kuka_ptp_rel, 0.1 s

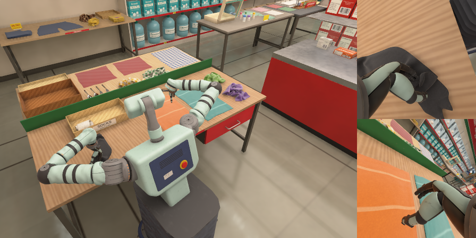R joints 115 103 -95 116 -141 94 -121, 535 -435 903, 0 0 -100, 70 -72 0, 59, tips 13 3 104, 18 75 106, 3 75 106. L joints 78 72 -59 120 121 -111 40, 443 243 782, -30 56 -77, -37 67 64, 36, tips 13 -15 104, 17 -63 105, 3 -65 105. Torso joints 111. Base. Camera -509 396 1814, 58 -50 -64, -65 -76 0

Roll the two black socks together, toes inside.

R: GRIP(59.6)
L: PTP_REL {A1 -1.38, A2 1.16, A3 2.18, A4 0.91, A5 -0.87, A6 2.52, A7 -1.78}
L: GRIP(40.0)
